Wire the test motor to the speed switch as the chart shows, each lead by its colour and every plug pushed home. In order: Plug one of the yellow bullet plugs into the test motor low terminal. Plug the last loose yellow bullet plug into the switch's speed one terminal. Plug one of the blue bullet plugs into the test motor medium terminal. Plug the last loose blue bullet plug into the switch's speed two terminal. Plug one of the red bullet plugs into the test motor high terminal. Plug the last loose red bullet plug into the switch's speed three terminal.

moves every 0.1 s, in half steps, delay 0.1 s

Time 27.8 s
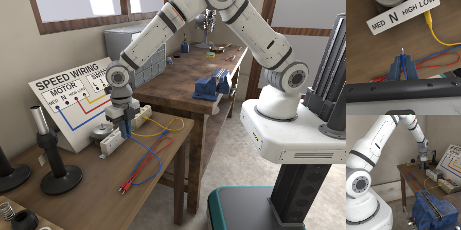C529 R456611402501600500562499578010e530494418

R470556496500462500500
R482542502500478500500
R490526503499492502500
R497512503499498502500
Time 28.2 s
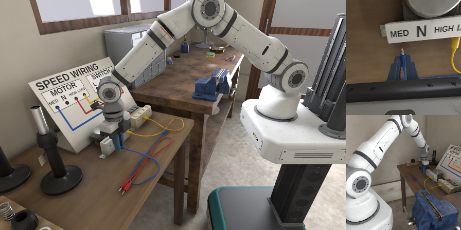C529 R450622400501600500541499591010e522505416

hold
hold
hold
hold
R493498502
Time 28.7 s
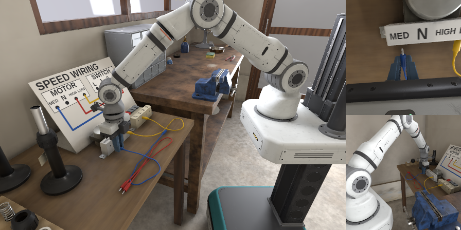C529 R450623401500600500541500591010e521506416

R486500503
R485500505
R487500506
R489500507
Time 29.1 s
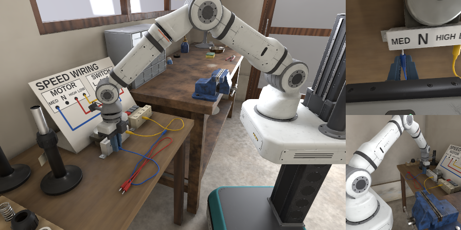C529 R447623401500600500541500591010e520508417

R490500505
hold
hold
hold
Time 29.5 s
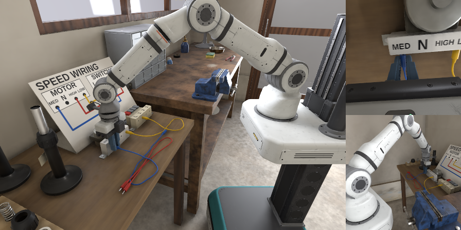C529 R446623402501600500541500591010e519509417

R492500504
R487500508
R485500507
R485500507
R485500507
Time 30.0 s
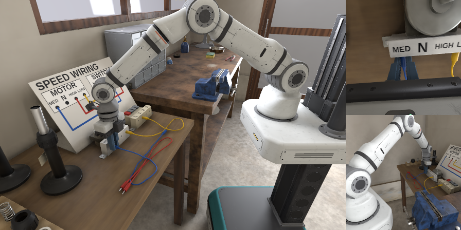C529 R445623403501600500541500591010e519510417

hold
hold
hold
R495500502
R497500501
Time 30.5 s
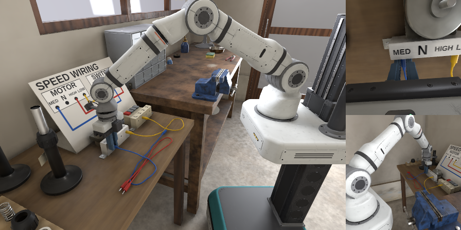C529 R444623403501600500541500591010e518511418

R500500500
R503500499
hold
hold
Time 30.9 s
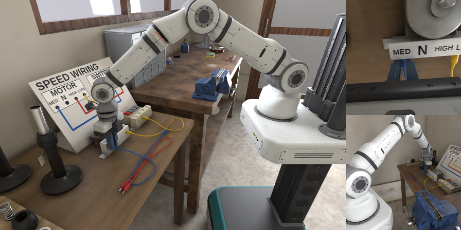C529 R444623403500600500541500591010e519510417

hold
R500500500500500500514
R500500500500500500511
hold
hold
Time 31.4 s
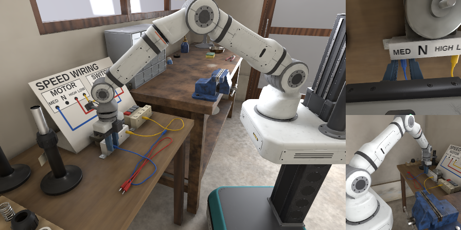C529 R444623403500600500541500591021e519510417

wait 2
R501490498500502500500
R503478499500506500500
R510468501500516500500
R517462506500528500500
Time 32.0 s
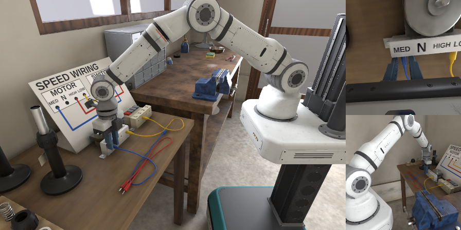C529 R444620403500600500544500590021e519509417

R531464513498542499500
R543472522498554499500
R556484535500560500500
R563496544500564500500
